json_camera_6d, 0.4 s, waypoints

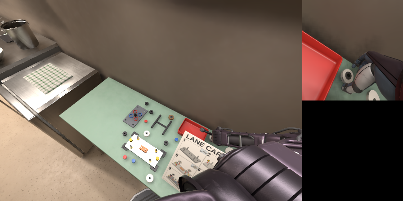R 359 209 773, 0 63 78, 69 -56 45, 31, tips 13 9 105, 13 69 105, 5 36 62, -8 34 56, -18 33 50. Base. Camera 758, 0 -62 -78
{"arm": {"position": [0.359, 0.209, 0.773], "rotation": [-0.722, -0.540, 0.432, 0.691, -0.563, 0.452], "gripper": 0.031, "thumb": [0.013, 0.009, 0.105], "index": [0.013, 0.069, 0.105], "middle": [0.005, 0.036, 0.062], "ring": [-0.008, 0.034, 0.056], "little": [-0.018, 0.033, 0.050]}, "base": [0.000, 0.000, 0.000]}

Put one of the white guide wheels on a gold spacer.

{"arm": {"position": [0.359, 0.215, 0.781], "rotation": [-0.724, -0.539, 0.431, 0.690, -0.566, 0.451], "gripper": 0.031, "thumb": [0.013, 0.009, 0.105], "index": [0.013, 0.069, 0.105], "middle": [0.005, 0.036, 0.062], "ring": [-0.009, 0.034, 0.055], "little": [-0.018, 0.033, 0.050]}, "base": [0.000, 0.000, 0.000]}
